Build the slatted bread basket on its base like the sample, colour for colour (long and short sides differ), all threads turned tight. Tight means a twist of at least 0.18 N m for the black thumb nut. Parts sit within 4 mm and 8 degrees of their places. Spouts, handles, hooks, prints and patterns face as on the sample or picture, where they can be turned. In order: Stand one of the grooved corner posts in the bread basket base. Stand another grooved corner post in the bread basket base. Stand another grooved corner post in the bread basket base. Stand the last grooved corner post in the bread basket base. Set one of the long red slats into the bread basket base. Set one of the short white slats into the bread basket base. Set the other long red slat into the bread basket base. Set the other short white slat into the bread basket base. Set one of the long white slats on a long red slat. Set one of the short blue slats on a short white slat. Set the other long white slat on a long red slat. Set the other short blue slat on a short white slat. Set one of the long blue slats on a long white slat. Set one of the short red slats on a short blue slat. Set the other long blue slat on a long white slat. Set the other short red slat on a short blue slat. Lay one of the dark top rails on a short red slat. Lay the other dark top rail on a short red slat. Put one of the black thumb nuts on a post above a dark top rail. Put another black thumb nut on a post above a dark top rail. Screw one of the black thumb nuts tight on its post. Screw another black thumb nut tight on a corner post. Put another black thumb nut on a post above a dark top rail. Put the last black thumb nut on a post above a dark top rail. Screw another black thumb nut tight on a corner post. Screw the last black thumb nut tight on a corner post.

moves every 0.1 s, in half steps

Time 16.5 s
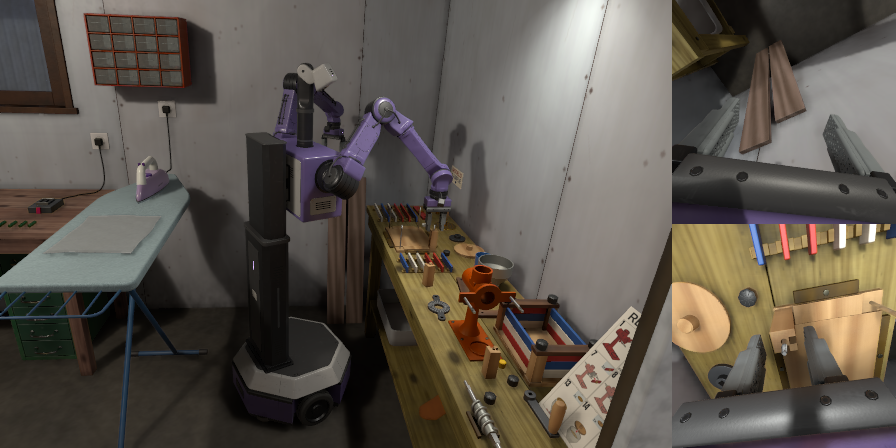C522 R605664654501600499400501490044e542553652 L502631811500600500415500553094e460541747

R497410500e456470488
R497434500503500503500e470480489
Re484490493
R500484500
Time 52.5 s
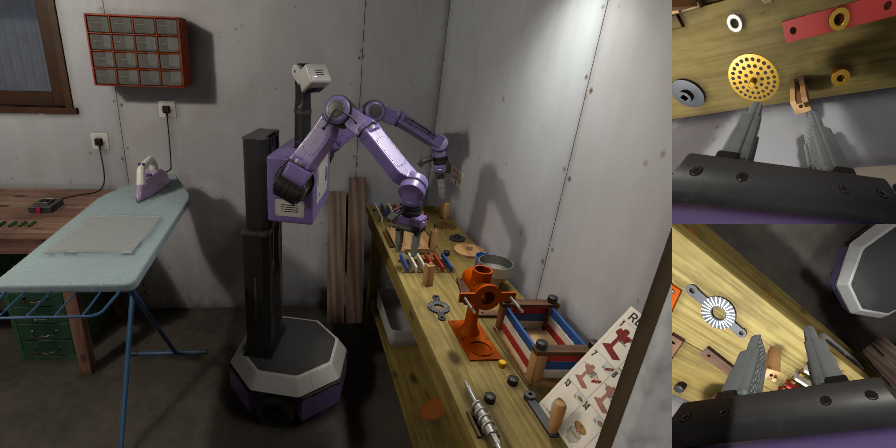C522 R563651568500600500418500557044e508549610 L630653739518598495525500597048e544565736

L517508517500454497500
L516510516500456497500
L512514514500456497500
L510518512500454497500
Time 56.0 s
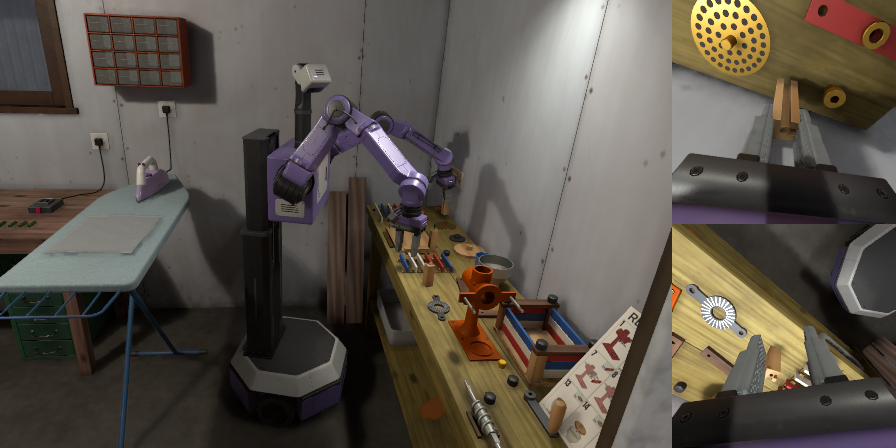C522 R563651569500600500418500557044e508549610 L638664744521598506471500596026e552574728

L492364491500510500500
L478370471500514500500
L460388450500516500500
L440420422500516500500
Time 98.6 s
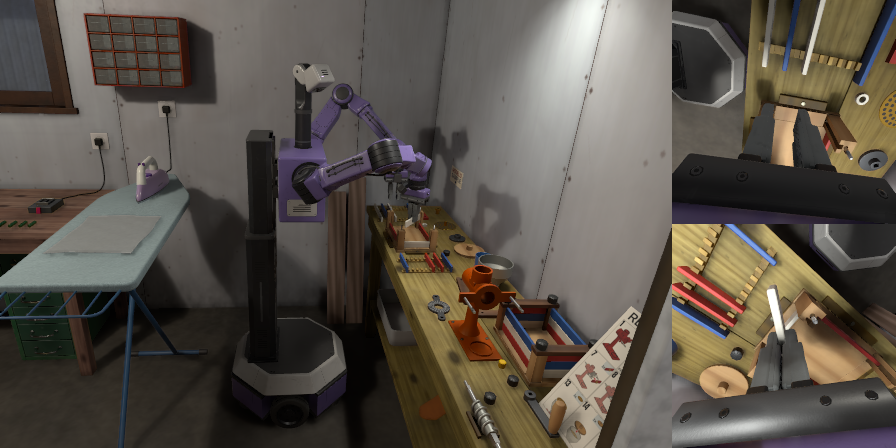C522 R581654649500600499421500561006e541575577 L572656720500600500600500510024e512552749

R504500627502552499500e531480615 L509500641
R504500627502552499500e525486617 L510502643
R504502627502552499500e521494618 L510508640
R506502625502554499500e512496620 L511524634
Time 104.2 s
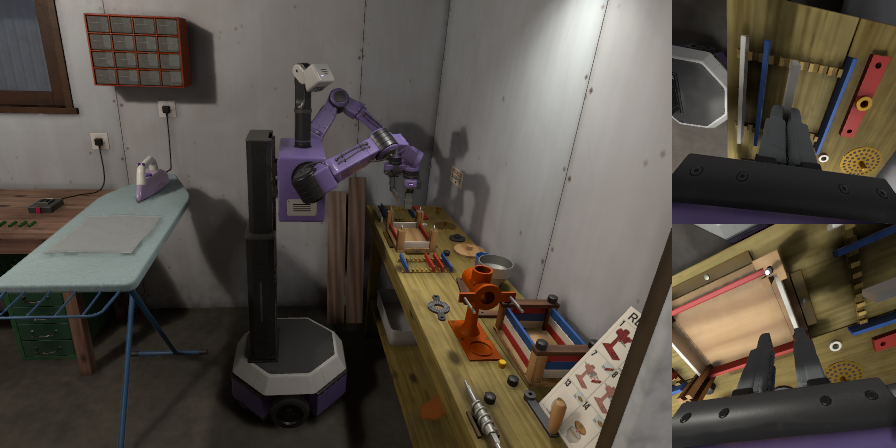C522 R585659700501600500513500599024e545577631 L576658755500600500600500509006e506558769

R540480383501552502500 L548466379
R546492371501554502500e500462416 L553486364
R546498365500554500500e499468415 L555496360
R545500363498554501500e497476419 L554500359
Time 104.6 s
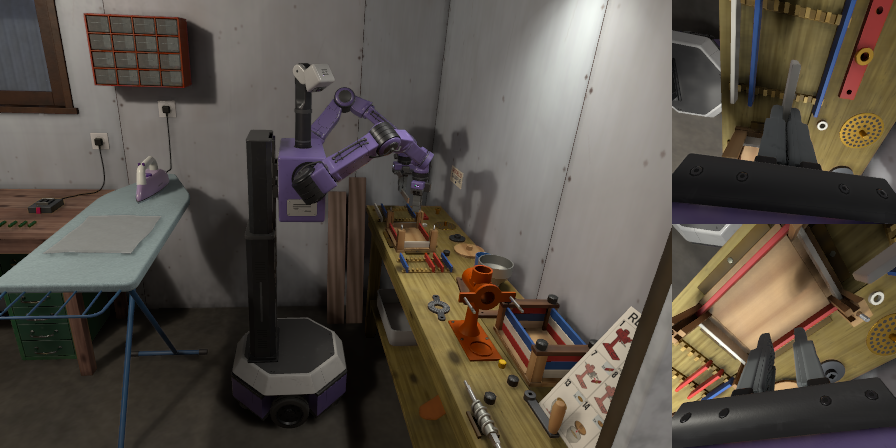C522 R592656680500600500541500591024e544570618 L584653735499600501600500509006e514557757

R545500363498552501500e495478423 L554502359
R545500363498552501500e492482425 L555502357
R546500365500552500500e492484428 L555500357
R546500365500554500500e492490434 L555500360
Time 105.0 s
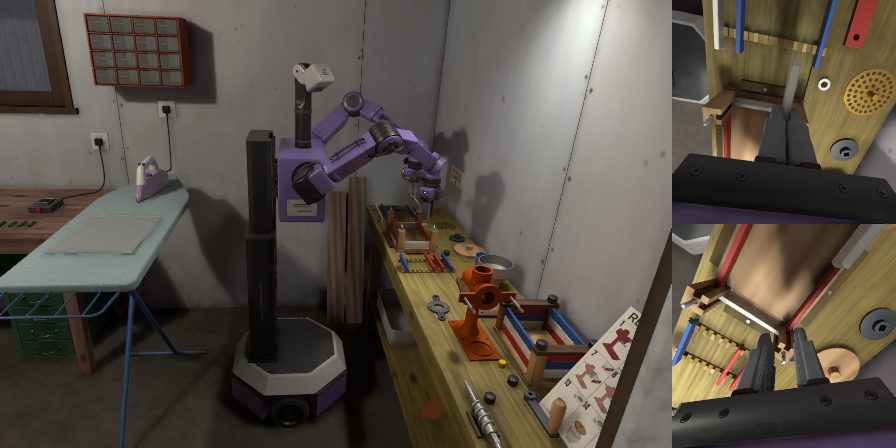C522 R599656659500600500566500575024e543567606 L592653713499600501600501509006e524560743

R546500365500554500500e491492437 L552500365
R545502366500554500500e492498441 L546500381
R543506370497554500500e495502447 L537500404
R539516381497552500500 L526500434
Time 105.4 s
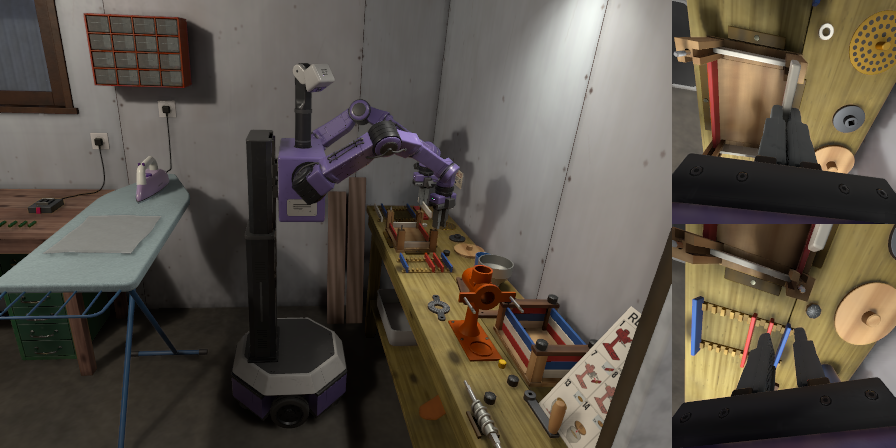C522 R606657638500600501585500553024e542567596 L600653694499600500600501509006e531566729

R533532396497552500500
R526554419500552500500
R518574441500550500500
R513580463500546500500
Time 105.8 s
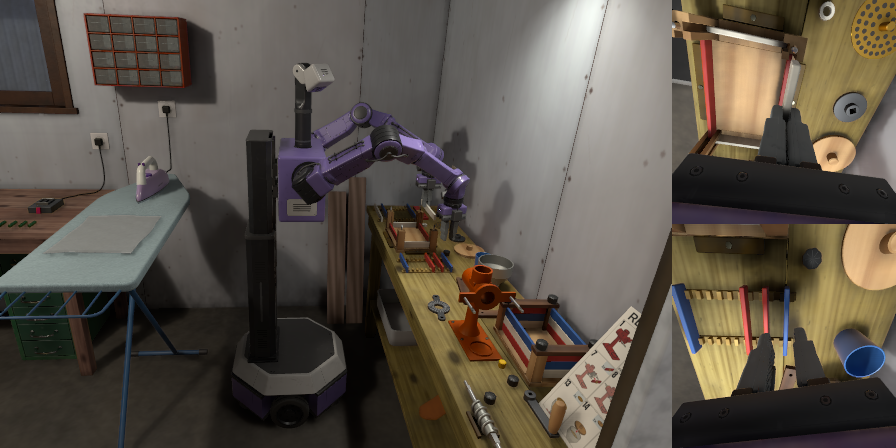C522 R611664623500600500596500527024e544570592 L602653689500600500600500509006e533568726

R508574478499536498500
R504556492499526498500
R500532497 L500500500
R500514500
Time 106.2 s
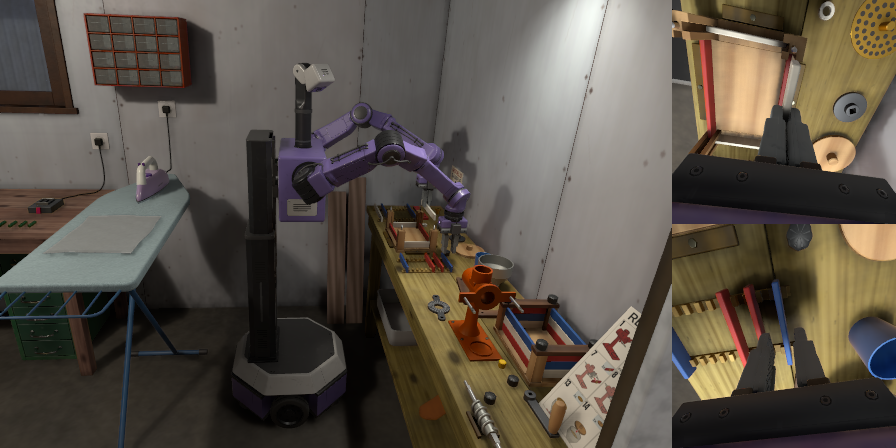C522 R612674621500600500599500510024e546573595 L602653689500600500600500509006e533568726

hold
hold
hold
R500518500e507514496 L500512500
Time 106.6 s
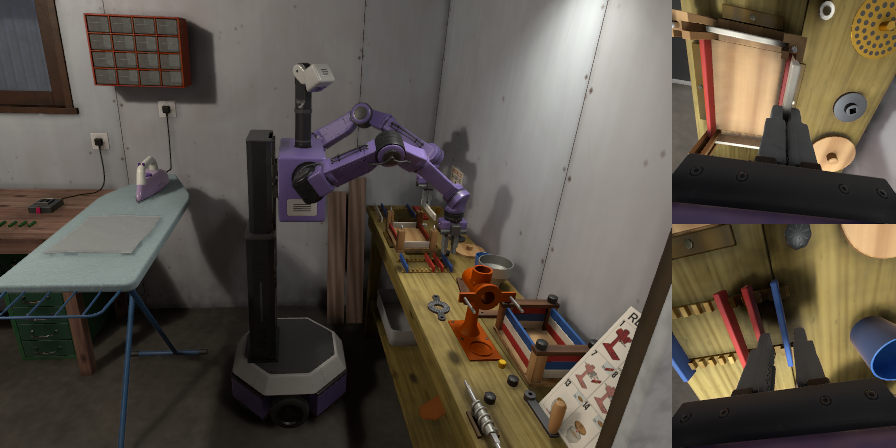C522 R612674620500600500600500509024e547573595 L602653689500600500600500509006e533568726

R500538500 L498526501
R500552500 L500538503
R500554500 L501544502
R500542500 L501538502
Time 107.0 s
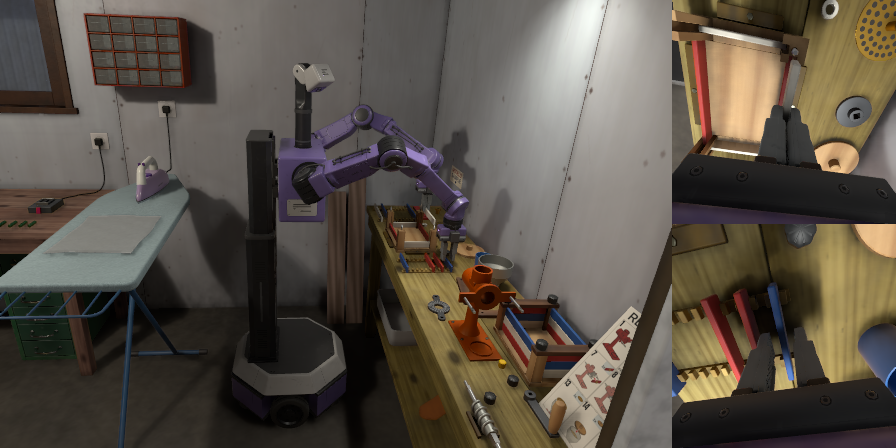C522 R612682621500600500600500509024e549577595 L602659689500600500600500509006e534570726

R498528501500500500476 L500532500
R500514500 L499526498
L499522498
R500504500
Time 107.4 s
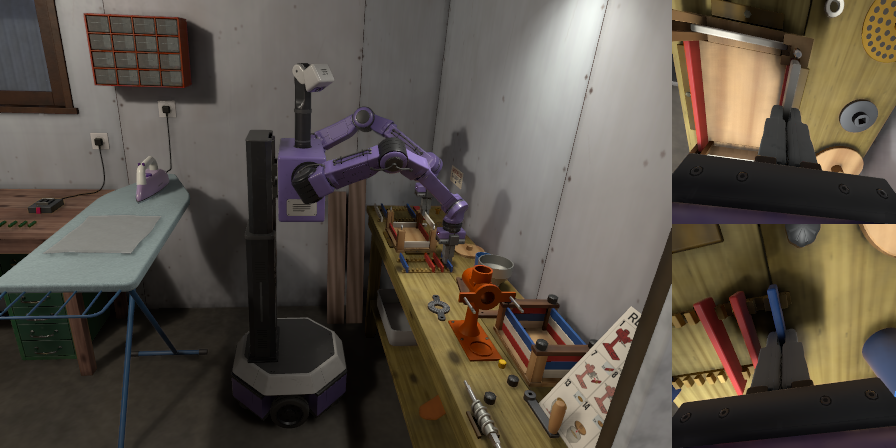C522 R612684621500600500600500509006e550579596 L602663689500600500600500509006e535572725

hold
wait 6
L503500500
hold
hold
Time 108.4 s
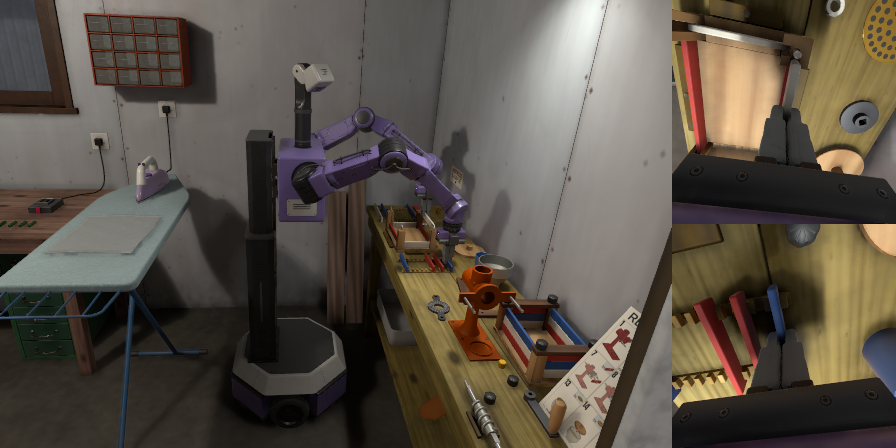C522 R612684621500600500600500509006e550579595 L602664689500600500600500509006e535572725

hold
L500520500
L500538500
L500552500
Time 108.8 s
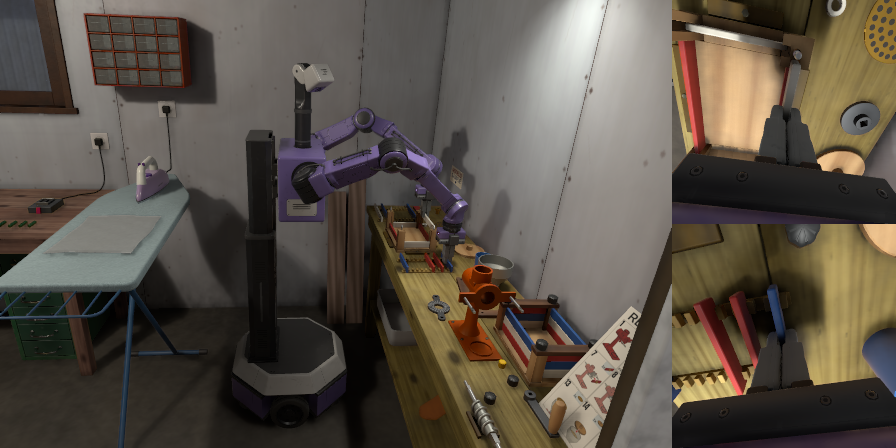C522 R612684621500600500600500509006e550579596 L602666689500600500600500509006e536573725

L500554500
L502548499
L502538499
L502524499
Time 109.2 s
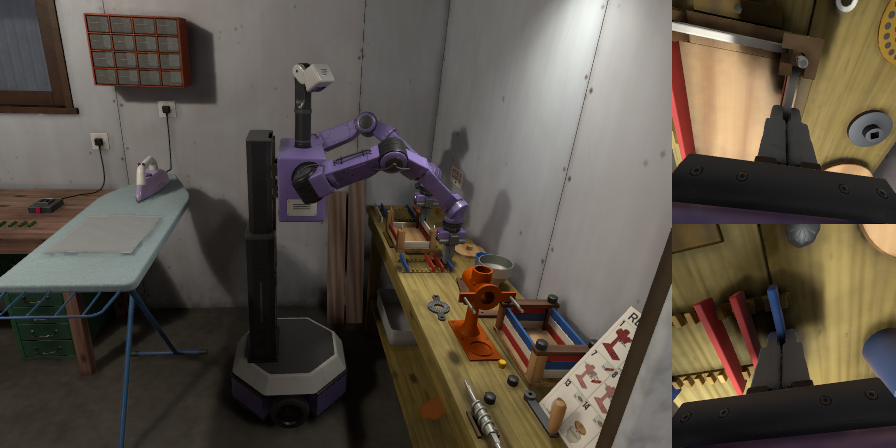C522 R612684621500600500600500509006e550579596 L602674689500600500600500509006e538577724

hold
L500504500
hold
hold
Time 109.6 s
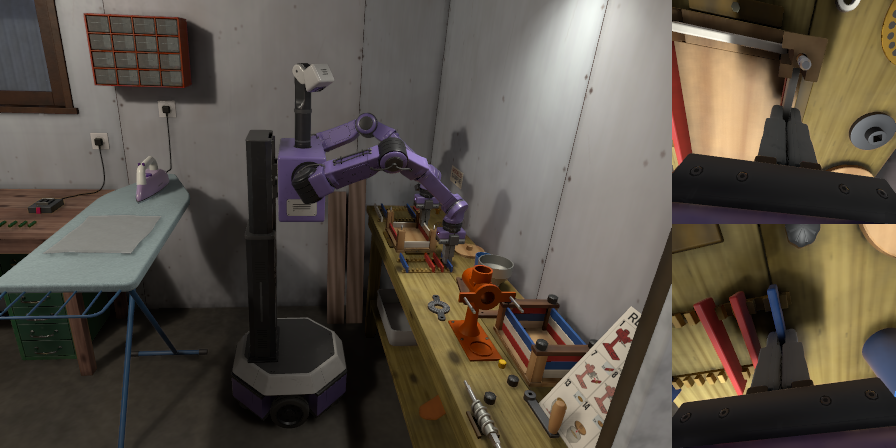C522 R612684621500600500600500509006e550579596 L602675689500600500600500509006e538578724

R500486500 L500502500500500500518
R500464500 L500500500
R500434500500494500500 L500484500
R500414500500488500500e476462481 L498458501
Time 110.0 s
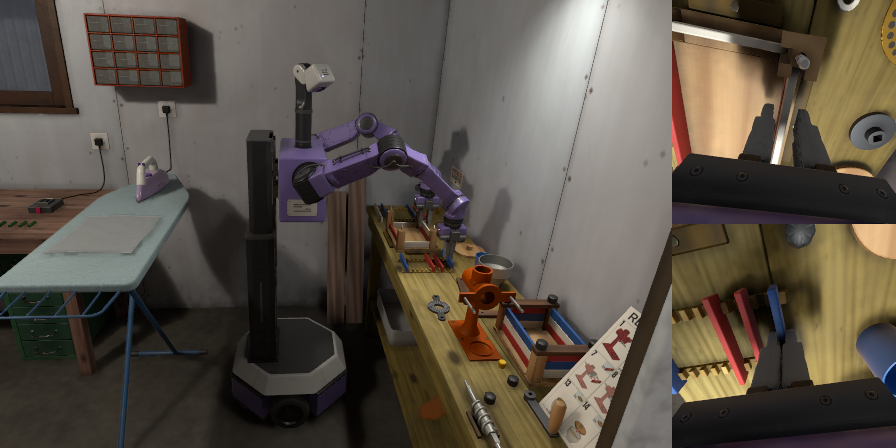C522 R612678621500600500599500511006e548577595 L602674689500600501600500509024e538578724

R497412500500476500500 L497426505
R499420498500464500500 L492406512
R500430500500456500500 L477408535
R498436501500452500500 L459424563
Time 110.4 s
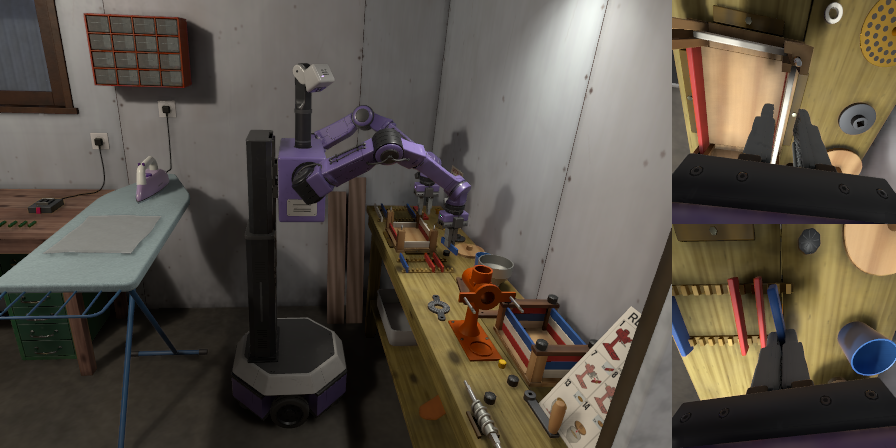C522 R612666620500600500596500529006e544571591 L600661692501600500600499509024e534570726

R495440507498450501500 L441452591
R492446512498450501500 L429476609
R490454516498452501500 L423492617
R485462520500452500500 L421500621e436458592
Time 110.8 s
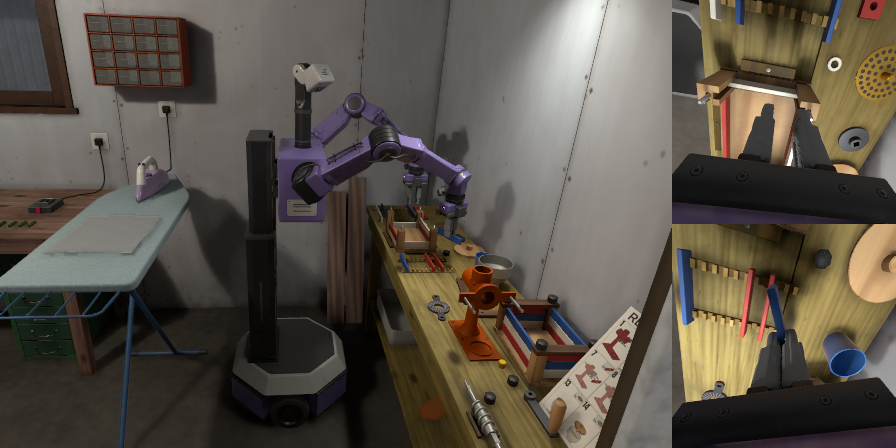C522 R611657622500600500585500553006e542569589 L590656708501600500600499509024e525560738

R481472527500452500500e490494485 L420502622
R474478532500452500500 L420502622
R469484541501452502500 L418502621
R465492545501452502500 L418502621
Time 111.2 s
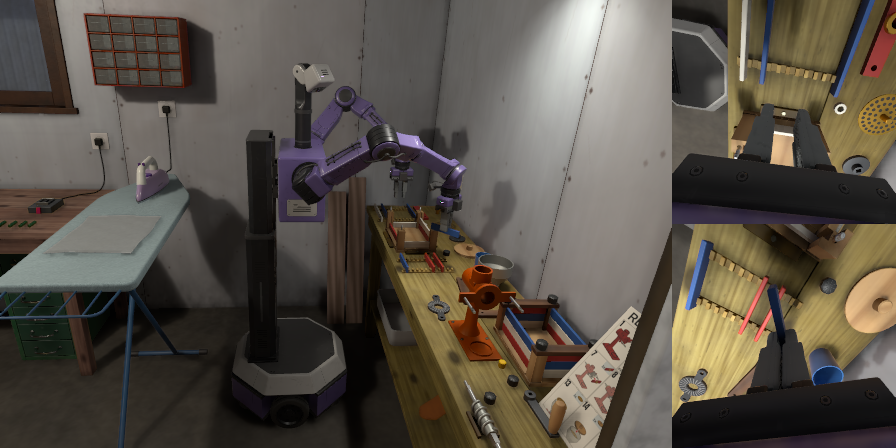C522 R607654627500600500568500574006e541567588 L577656728501600500600499509024e514555752

R463496549501450502500 L418502621
R461498551500450500500 L421504621
R461500553500450500500 L421520618500498503500
R461500553500450500500 L426538611
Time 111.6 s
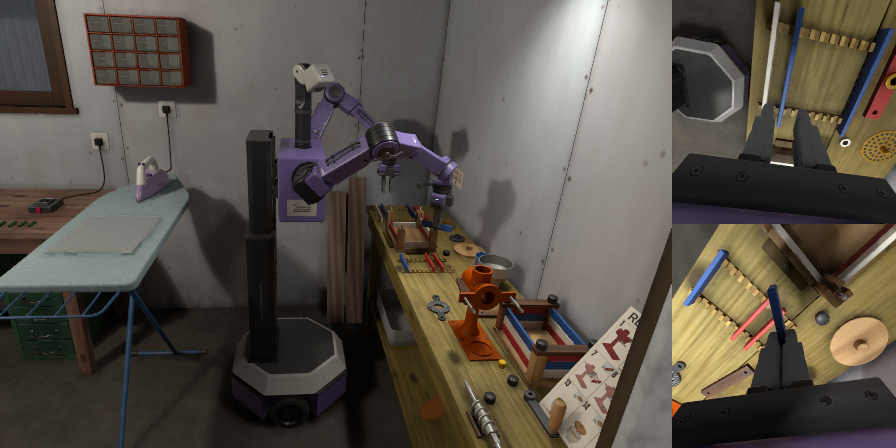C522 R601654635500600500545500589006e540566588 L565658746500600500600500509024e501553764

R461500553500450500500e503500503 L439568590
R461500553500450500500e504502502 L457588564
R461500551501452502500 L474590537
R461502551501452502500 L489574517
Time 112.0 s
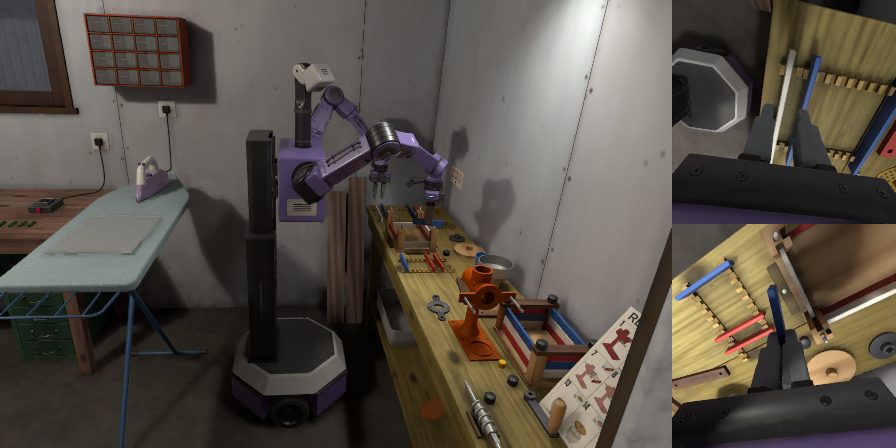C522 R595653644500600500519500598006e540566589 L559670756499600499600501510024e499556771

R463500549501454502500 L495546507
R463500546500456500500
R470498538500464500500 L498508501
R478500529500472500500
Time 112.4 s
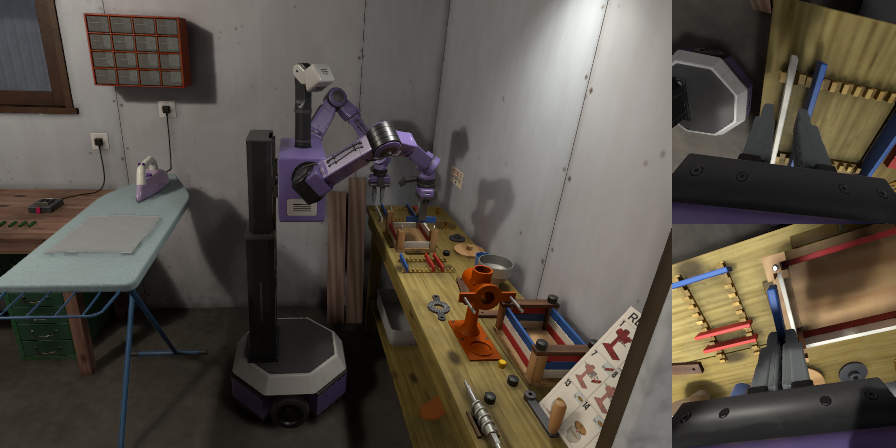C522 R590654651500600500496500600006e541566591 L558674757499600500600501510024e503558771

R487500519500482500500
hold
hold
hold
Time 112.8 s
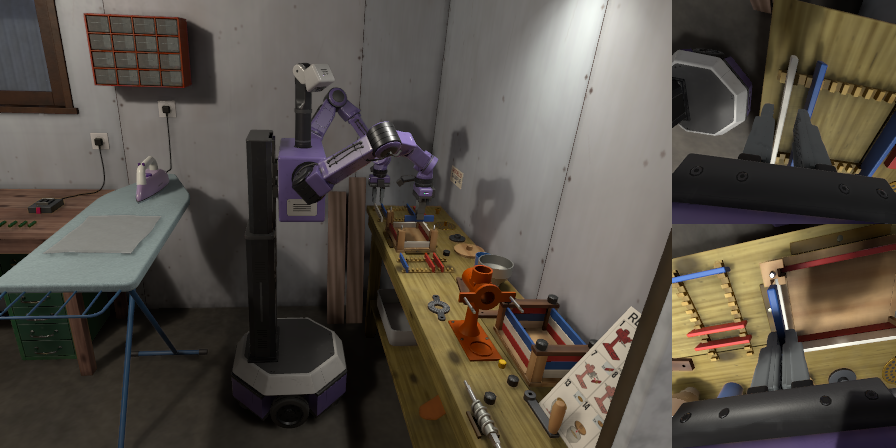C522 R589654653500600500490500600006e541566592 L558675757499600500600501510024e503558771

hold
R500512497 L500518500e508510506
R500526497502500499500 L500538500500502497500
R500538497 L500552500
R502542499e514520498 L501552502
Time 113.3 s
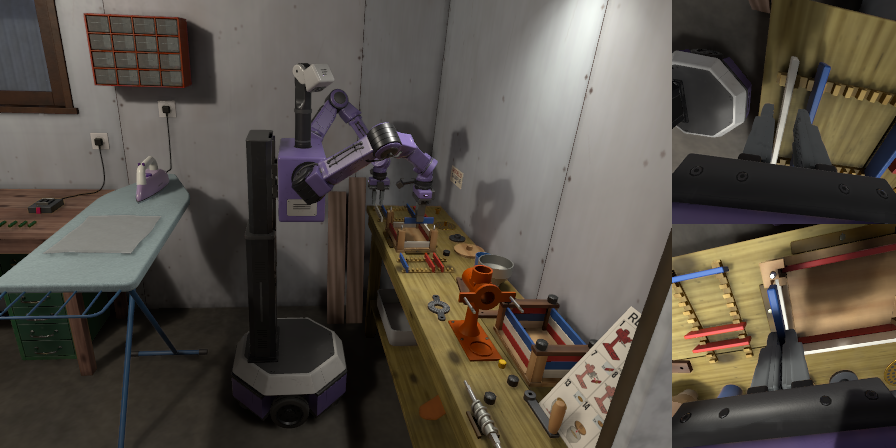C522 R589656652500600500490500600006e542567592 L558678757500600500600500509024e505560772

R500538500 L500540500500500500500
R500532500 L500528500500500500476
R498526501
R498522501
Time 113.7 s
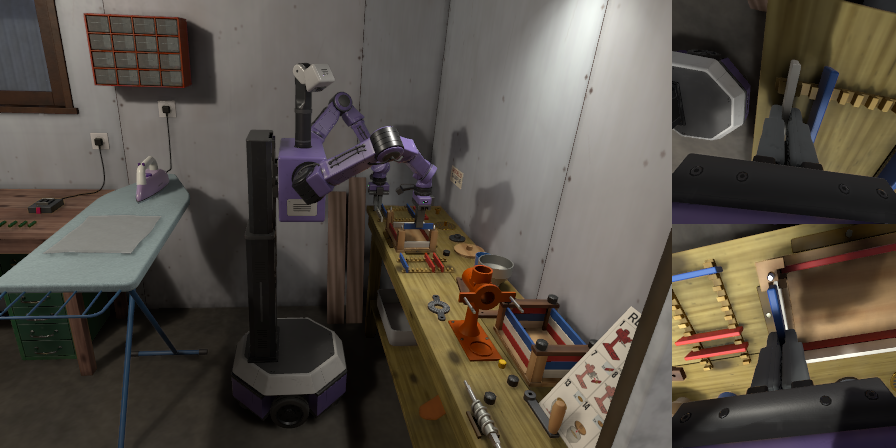C522 R589662652500600500490500600006e544570592 L558684757500600500600500509008e509563771

R500514500
hold
hold
hold
